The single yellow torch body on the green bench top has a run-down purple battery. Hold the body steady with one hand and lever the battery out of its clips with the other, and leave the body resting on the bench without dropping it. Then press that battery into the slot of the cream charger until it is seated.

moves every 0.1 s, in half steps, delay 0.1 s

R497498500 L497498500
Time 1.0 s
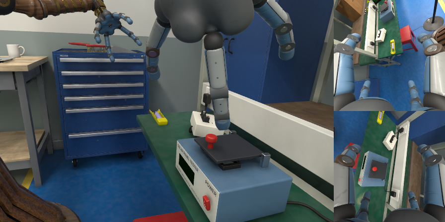C518 R522509345529567568596479481195t500390679i609500679m500609679r391500679e407469340 L447505513554563444430496429195t500610679i610500679m500390679r390500679e342471472

Rt500509504i495500502m500495502r505500502
Rt500544512i477502509m500477509r523501509
Rt500582508i450504512m499450512r550502512 L498500499
Rt500606487i441504509m499441509r559503509
Rt500589471i446503502m499446502r554503502
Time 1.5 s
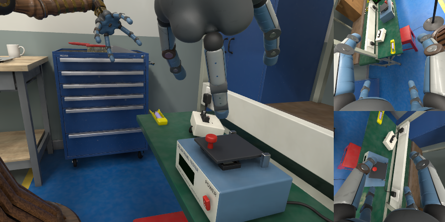C518 R522509345529567568596479481101t500455691i576503690m500576690r424501690e407469340 L447505513554563444430496429195t500610679i610500679m500390679r390500679e342471472

Rt500549476i469502499m500469499r531502499
Ri491501499m500491500r509501499
Rt500505496i499500499m500499499r501500499
Rt500496503i494498490m500494490r506498490
Rt500484511i491496469m501490469r509497469
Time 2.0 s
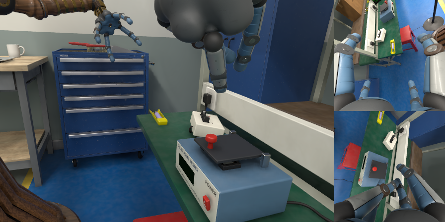C518 R522509345529567568596479481000t500524664i537505690m499537690r463504690e407469340 L447505513554563444430496429195t500610679i610500679m500390679r390500679e342471472

Rt500479513i498496449m501499449r502497449
Rt500481511i506497456m501501457r494498456
Rt500490505m500505475r491499476
Rt500496502i506499496m500505490r494500496
Ri503500497m500504496r497500497
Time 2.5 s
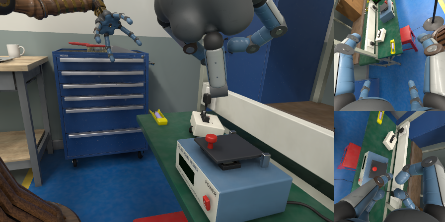C518 R522509345529567568596479481011t500501678i532500634m500531636r467500634e407469340 L447505513554563444430496429195t500610679i610500679m500390679r390500679e342471472

Rm500502497
Lt500491504i495500502m500505502r505500502
Lt500455512i483498507m500517507r517499507
Lt500417508i445496512m499555512r555498512
Lt500394487i434496509m499566509r566497509
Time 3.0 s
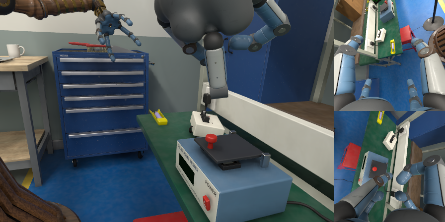C518 R522509345529567568596479481014t500500679i534500632m500534632r465500632e407469340 L447505513554563444430496429132t500563691i589498687m500411687r411499687e342471472

Lt500412471i440497502m499561502r560497502
Lt500451476i468498498m500532498r532498498
Li492499499m500508499r508499499
Lt500495496i500500499m500500499r500500499
Lt500504503i496502490m500504490r504502490
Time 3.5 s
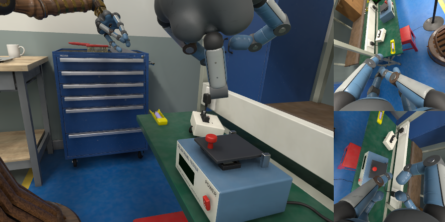C518 R522509345529567568596479481014t500500679i534500632m500534632r465500632e407469340 L447505513554563444430496429000t500476664i535495690m499465690r465496690e342471472

Lt500513509i493504470m501507470r507503470
Lt500518512i501504450m501499450r499503450
Lt500516510i508503457m501496457r492502457
Lt500513509m501501471
Lt500509504m500496490
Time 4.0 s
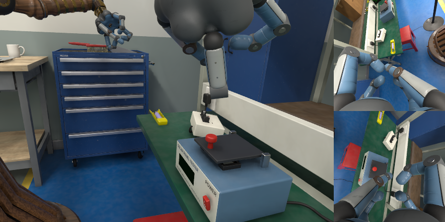C518 R522509345529567568596479481014t500500679i534500632m500534632r465500632e407469340 L447505513554563444430496429007t500494676i532500635m500468637r468500635e342471472

Lt500506503i502500497r498500497
Rt500498501i497500501r503500501 Li501500498m500499496r499500498
Rt500506495i495500502r505500502
hold
Rt500507494i495500502r505500502
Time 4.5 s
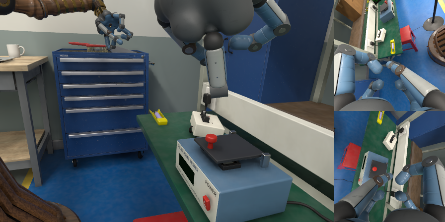C518 R522509345529567568596479481011t500503676i531500633m500534632r469500634e407469340 L447505513554563444430496429015t500500679i534500632m500466632r466500632e342471472

Rt500508492i495500502r505500502
Rt500507492i495500501r505500501
Rt500507492i495500501r505500501
Rt500507492i495500501r505500501
Rt500507491i495500501r505500501
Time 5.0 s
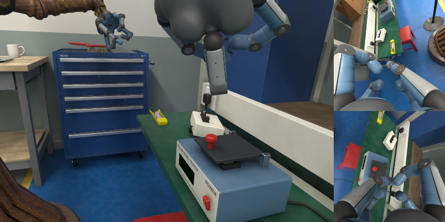C518 R522509345529567568596479481000t500515664i524500636m500534632r476500636e407469340 L447505513554563444430496429015t500500679i534500632m500466632r466500632e342471472

Rt500506491i495500501r505500501
Rt500505491i495500501r505500501
Rt500505490i495500501r505500501
Rt500505489i495500501r505500501
Rt500505488i495500501r505500501
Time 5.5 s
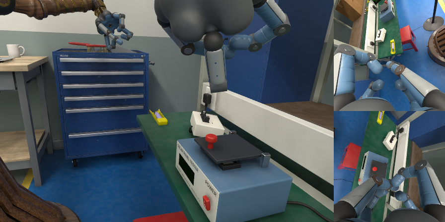C518 R522509345529567568596479481000t500523650i519500638m500534632r481500638e407469340 L447505513554563444430496429015t500500679i534500632m500466632r466500632e342471472

Rt500505489i494500501r505500501
Ri495499501r505500501
R496498499i495499501r505500501
Ri495500501r505500501
Ri495500501r505500501
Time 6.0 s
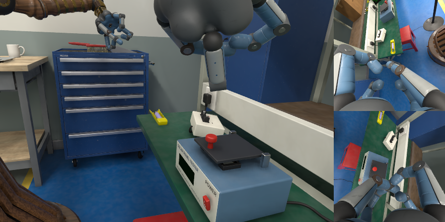C518 R522509345529567568596479481000t500525645i517500644m500534630r483500644e407469340 L447505513554563444430496429015t500500679i534500632m500466632r466500632e342471472

Ri495500501r505500501
Ri495500500r505500500
R498498503i494500500r506500500 L498498499501502498500
R495496516499502504500i495500501r505500501 L502500497506508495500
R492498531500506510500i495500501 L508500493512514491500
R487498548501508516500i496500501r504500501 L514500488518522486500
R482498564503510520500i496500501r504500501 L519502484523530482500
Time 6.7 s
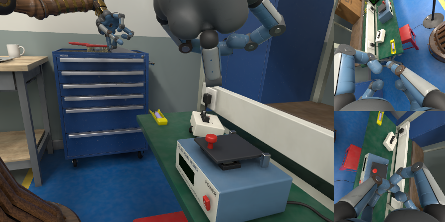C518 R521509348527569567596482479000t500524645i515500647m500534631r485500647e406469341 L448505512553564444426502433015t500500679i534500632m500466632r466500632e343471473

R481498576502512524500i496500501r504500501 L523502479527536480500
R481498583501514526500i497500501r504500501 L525502479531538478500
R480498585500516527500i498500502r503500502 L527500477531540475500
R480498585500516527500i498500502r502500502 L527500477531542475500
R480498585499514524500i498500502r501500502 L525502479529544477500
